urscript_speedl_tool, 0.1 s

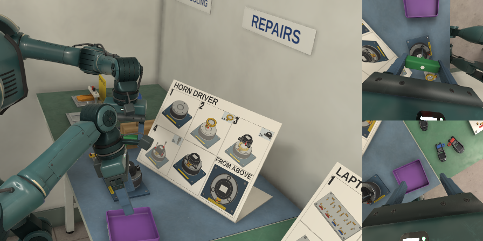R -72 561 761, 34 94 -2, 9 -5 -99, 85. L -112 531 978, 0 100 0, -100 0 0, 75. Base. Camera 707, 4 42 91, 100 -9 0

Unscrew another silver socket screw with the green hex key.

speedl(in_tool([0.000, 0.000, 0.000, 0.00, 0.00, 0.00]), a=5) # right
rq_move(58) # right
speedl(in_tool([0.000, -0.004, -0.025, -0.03, 0.02, -0.22]), a=5) # left
rq_move(103) # left
set_base([0.000, 0.000, 0.00])
